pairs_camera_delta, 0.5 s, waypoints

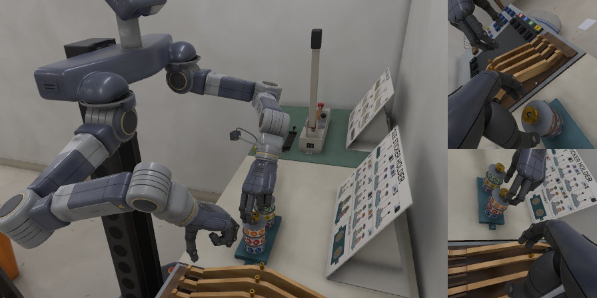R -27 210 735, 6 89 45, 83 -29 48, 65, tips 15 7 125, 24 87 125, 6 87 125, -10 40 66, -21 39 60. L 79 163 910, 5 89 45, 44 -42 79, 63, tips 15 -8 125, 24 -86 125, 6 -86 125, -10 -41 65, -22 -40 59. Base. Camera 697, -5 -89 -45

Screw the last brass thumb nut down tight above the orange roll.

R: position x=+0 y=+0 z=+0 thumb thumb_x=+0 thumb_y=+0 thumb_z=+0 index index_x=+0 index_y=+0 index_z=+0 middle middle_x=+0 middle_y=+0 middle_z=+0 ring ring_x=+0 ring_y=+0 ring_z=+0 little little_x=+0 little_y=+0 little_z=+0 | L: position x=-11 y=-63 z=-4 rotation rx=+0.1 ry=-0.1 rz=+0.0 grip=+7 thumb thumb_x=+0 thumb_y=+3 thumb_z=+0 index index_x=+0 index_y=-2 index_z=+0 middle middle_x=+0 middle_y=-2 middle_z=+0 ring ring_x=+0 ring_y=+1 ring_z=+1 little little_x=+1 little_y=+1 little_z=+1 | base forward=+0 left=+0 turn_left=+0.0
